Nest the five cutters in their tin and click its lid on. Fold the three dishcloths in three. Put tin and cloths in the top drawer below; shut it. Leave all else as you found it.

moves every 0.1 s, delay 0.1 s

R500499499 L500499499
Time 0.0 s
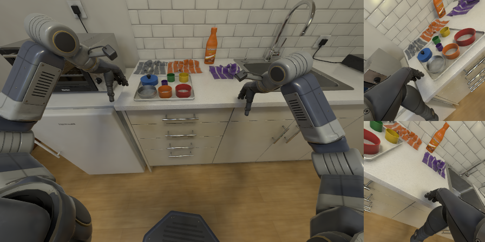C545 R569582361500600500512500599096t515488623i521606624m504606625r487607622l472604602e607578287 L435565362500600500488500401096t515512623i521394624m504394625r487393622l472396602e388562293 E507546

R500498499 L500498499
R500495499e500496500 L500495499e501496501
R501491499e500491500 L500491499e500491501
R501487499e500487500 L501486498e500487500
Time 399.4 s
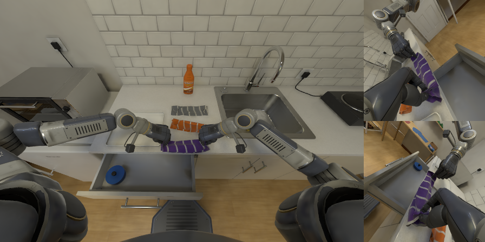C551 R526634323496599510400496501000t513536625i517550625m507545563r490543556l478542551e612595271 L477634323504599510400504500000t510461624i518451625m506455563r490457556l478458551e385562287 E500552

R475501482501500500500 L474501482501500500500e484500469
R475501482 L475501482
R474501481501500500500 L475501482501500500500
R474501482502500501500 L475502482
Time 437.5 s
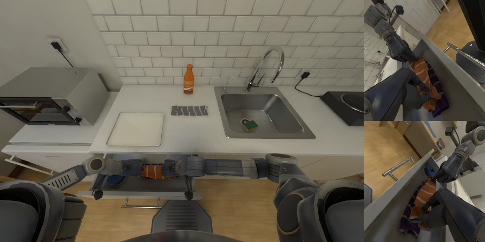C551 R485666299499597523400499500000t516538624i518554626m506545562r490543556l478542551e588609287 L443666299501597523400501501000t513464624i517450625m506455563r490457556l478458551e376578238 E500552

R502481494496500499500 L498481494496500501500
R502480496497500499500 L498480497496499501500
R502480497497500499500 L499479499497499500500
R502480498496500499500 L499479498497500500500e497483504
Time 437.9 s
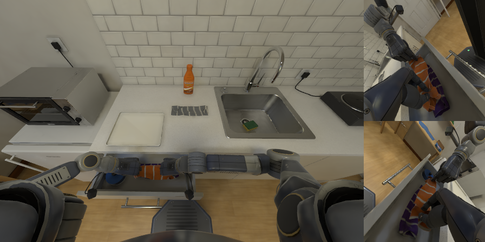C551 R485657296499598517400499501000t516539624i518554626m506545562r490543556l478542551e589606290 L443657297500599517400500500000t513464624i517450625m506455563r490457556l478458551e374571238 E500552

R502480498496500500500 L498480498497500501500e497483504
R502480498497500500500 L499480499497500501500e498485505
R503480498497500499500 L499480499497500500500
R503484498 L499484499497500500500
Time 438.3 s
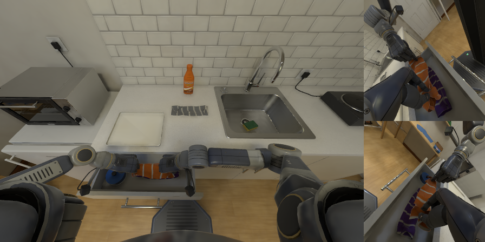C551 R485648296499599512400499501000t516538624i518554626m506545562r490543556l478542551e589602293 L443648296501599512400501501000t513464624i517450625m506455563r490457556l478458551e373564239 E500552

R502490498498500499500 L499490499
R502495498 L499495499
hold
R502500499
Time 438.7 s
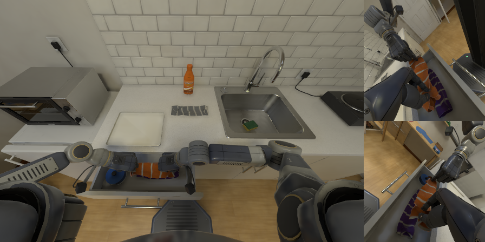C551 R485644295500600510400500501000t516539624i518554626m506545562r490543556l478542551e588601295 L443644296501599510400501501000t513464624i517450625m506455563r490457556l478458551e373562239 E500552

hold
R502499500 L499499500
R504495502 L501495502
R506490505 L504490505499500501500
R510484510499500500500 L507483510
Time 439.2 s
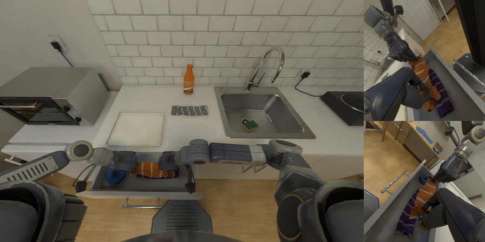C551 R485642296500600510400500501000t516539624i518554626m506545562r490543556l478542551e589600295 L444643297501599510400501501000t513464624i517450625m506455563r490457556l478458551e373561240 E500552

R513478514 L510477514499500501500
R515478516 L513478516e499487524
R516481517499499499500 L514481517499499500500e501490528
R519488520 L517488520e504494532
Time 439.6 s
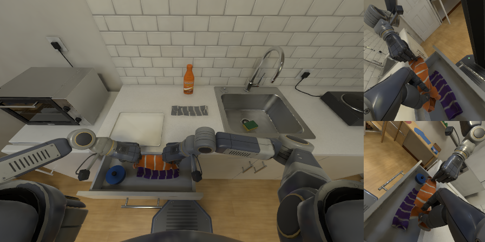C551 R489635302499600509400499501000t516538624i518554626m506545562r490543556l478542551e593594297 L448635302500600509400500501000t513464624i517450625m506455563r490457556l478458551e372557248 E500552

R522495522499500500500 L520494522e505500537
R524498523 L521497523499500501500e507502539
R524498523499500500500 L521499524e509502538
R524499523 L522499524e512502537
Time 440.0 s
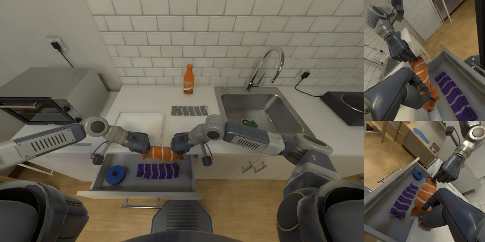C551 R499632313499600508400499500000t516538624i518554626m506545562r490543556l478542551e599590294 L457632313500600507400500501000t513464624i517450625m506455563r490457556l478458551e375556263 E500552

R524499524 L522499524e513504534
R524499524499500499500 L521499523500500500500e515503533
R524499523 L521499523e517503532
R524499524 L521499524e517502530
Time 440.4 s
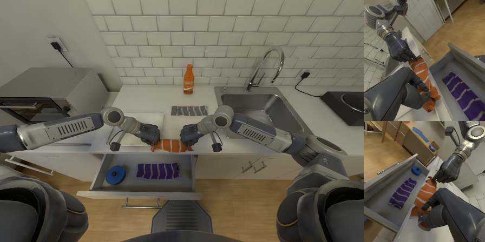C551 R509631323500600506400500500000t516538624i518554626m506545562r490543556l478542551e604588290 L467631324500600506400500501000t513464624i517450625m506455563r490457556l478458551e380558279 E500552

R524499524 L521499524500500500500
R524499524 L521499524
R523499524499500500500 L521499523
R521501524e500495502 L519501524500499501500e522503525
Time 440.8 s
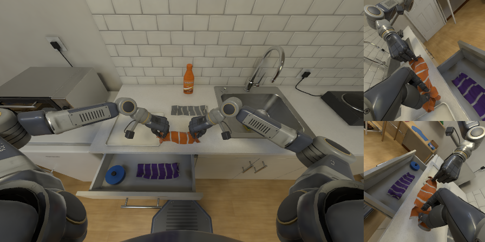C551 R518630334499600506400499500000t516538624i518554626m506545562r490543556l478542551e606586288 L477630334501600506400501501000t513464624i517450625m506455563r490457556l478458551e388559291 E500552

R520503525 L518503525e521504522
R518505527 L516505526500500500500e523509521
R517506528 L514507527e523511519
R516507528 L513508527e522510517
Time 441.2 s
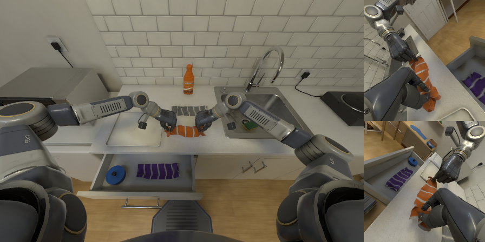C551 R526633346499600505400499500000t516538624i518554626m506545562r490543556l478542551e605586290 L484633346500600505400500501000t513464624i517450625m506455563r490457556l478458551e397562301 E500552

R515508526 L512509526e523510516
R512512521 L510512521
R509516516 L507517515
R505517508 L502517508
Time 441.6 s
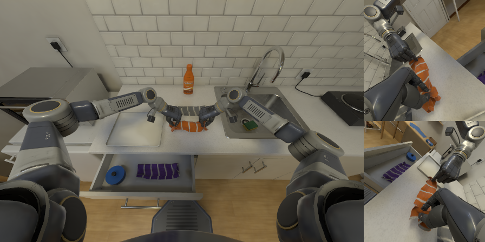C551 R532638356499600505400499500000t516538624i518554626m506545562r490543556l478542551e602586293 L490638356500600505400500501000t513464624i517450625m506455563r490457556l478458551e407566307 E500552

R502514502 L499514502
R501508500 L498508500
hold
hold
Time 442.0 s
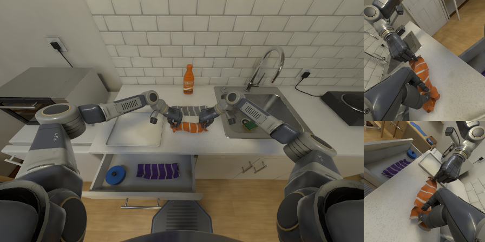C551 R532643358499600505400499500000t516538624i518554626m506545562r490543556l478542551e600588294 L491642358500600505400500501000t513464624i517450625m506455563r490457556l478458551e410571308 E500552

hold
R501501498 L498502497
R501503495 L498503495
R501505492 L498505492
R501507491 L498508490
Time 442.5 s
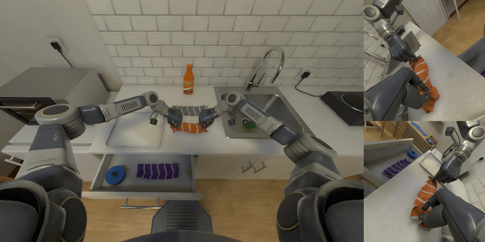C551 R532643356499600505400499500000t516538624i518554626m506545562r490543556l478542551e600589293 L491643357500600505400500501000t513464624i517450625m506455563r490457556l478458551e409571308 E500552

R500508490 L498509489e497501498
R501508489 L498508489
R501508489 L498508489
R501507489e504502494 L498508488
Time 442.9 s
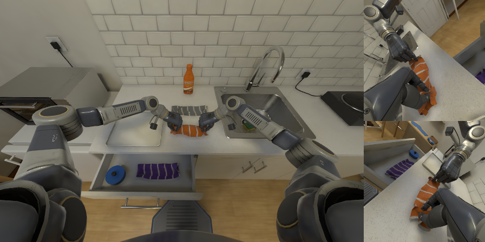C551 R532647352499600505400499500000t516538624i518554626m506545562r490543556l478542551e602591290 L491646353500600505400500501000t513464624i517450625m506455563r490457556l478458551e408571307 E500552

R501506488 L498507487
R501505488 L498506488
R501504490 L498504490
R501503493 L498503493
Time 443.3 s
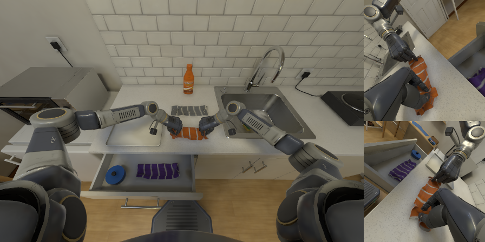C551 R532649348499600505400499500000t516538624i518554626m506545562r490543556l478542551e603593287 L490649348500600505400500501000t513464624i517450625m506455563r490457556l478458551e406572306 E500552

hold
hold
hold
R502500499t501516494i502479491m500500501l500500501 L497501499t503484494i503517492m500500501r499500501
R504500499t500503498i500494497m500499505r500500503 L496501499t502496498i500503498m500501505r499501502l501501503
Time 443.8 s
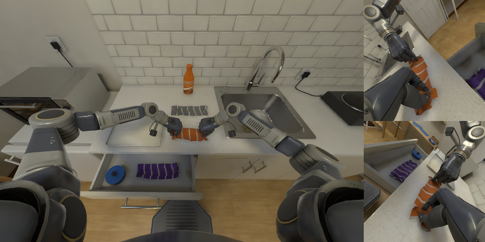C551 R532650347499600505400499500000t516538624i518554626m506545562r490543556l478542551e604593285 L490650347500600505400500501000t513464624i517450625m506455563r490457556l478458551e405572305 E500552

R505500499t499489500i498511499m500498510r500496506l501499504 L495500499t502509500i499485500m500499507r500502505l501502507
R505500500t499484500i497518499m500500508r500497509l501498505 L495500499t502514501i499481500m500501509r500502508l500501505
R503500500t499483501i498518499m500500506 L496500498t501515502i499479500m500502505l500501503
R502499499t500491501i499509500r500500504 L497500498t500508501i499490500m500501504r500501505l500500502
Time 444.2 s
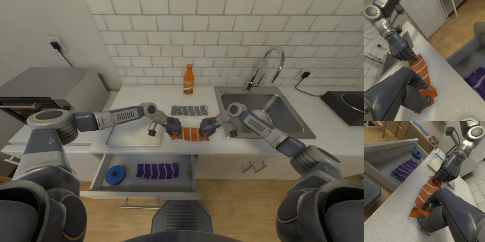C551 R534650347500600505400500500013t515527624i516567626m506544572r490540564l479540556e604593285 L489650347500600505400500501013t515473624i516434625m506456572r490459563l478460557e404573305 E500552

R502499499t500497501l500500502 L497500498t500502500r500500502
R502499499t500501500i500499500m500500501 L497500498r500500501l500500502
R503500499l500500502 L497500499i500501500
R503500498i500499500 L497499499l501500501
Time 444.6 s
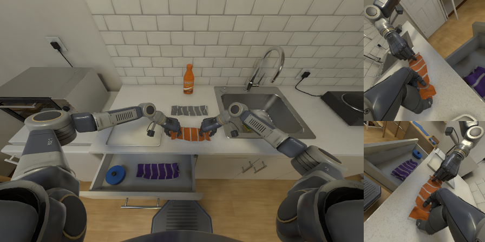C551 R535650347500600505400500500021t515522625i515572626m506544574r490540566l478540558e605593284 L488650347500600505400500501020t515478624i515428625m506457574r490460566l478460558e403573304 E500552

R502499498 L497499499
R502499499l501499501 L497500498
R503499499 L497500498
R503500499 L497499499
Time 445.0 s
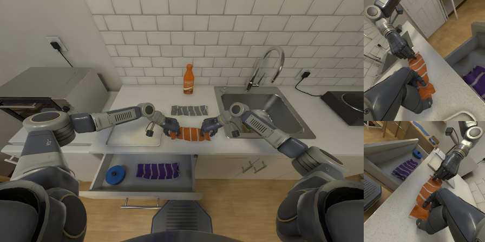C551 R536650347500600505400500500020t515523624i515572626m506544574r490540566l479539559e605594284 L486650347500600505400500501020t515478624i515428625m506457574r490459566l479460559e402573303 E500552

hold
hold
L500500499
Le502497502
hold
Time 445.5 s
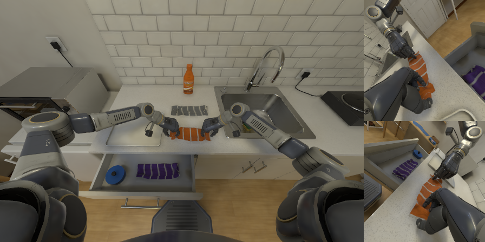C551 R537650347500600505400500500020t515523624i515572626m506544574r490540566l479539560e605594283 L486650347500600505400500501020t515478624i515428625m506457574r490459566l479460559e402573303 E500552

hold
hold
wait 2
R499499498 L499499498
hold
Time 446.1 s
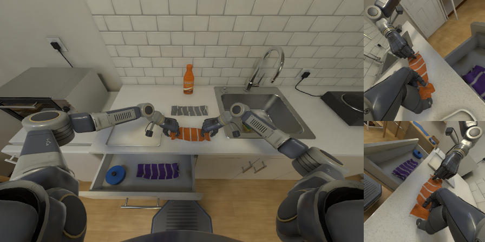C551 R537651347500600505400500500020t515523624i515572626m506544574r490540566l479539560e605594283 L486651347500600505400500501020t515478624i515428625m506457574r490459566l479460559e402572303 E500552

hold
hold
R501497498 L499497498
R502494497 L498494497
R501490496503500500500 L498491496502500500500
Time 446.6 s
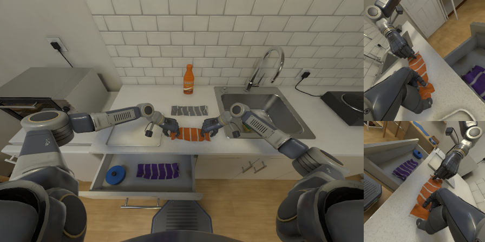C551 R537650346500600505400500500020t515523624i515572626m506544574r490540566l479539560e606594283 L485650346500600505400500501020t515478624i515428625m506457574r490459566l479460559e402572303 E500552

R500489494505500500500 L499489494504500500500
R500489493505500500500e507496494 L499489493505500500500
R500489494505500500500 L500489494505500500500
R499491496504500500500 L501491496504500500500
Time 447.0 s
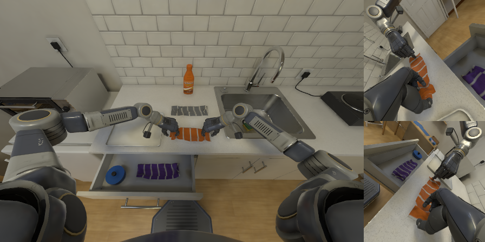C551 R537646344500599511400500500020t515523624i515572626m506544574r490540566l479539560e608592280 L485646345500599510400500501020t515478624i515428625m506457574r490459566l479460559e399569301 E500552

R500495497502500500500 L500495497503500500500
R500498498501500500500 L500498497
L500499498
hold
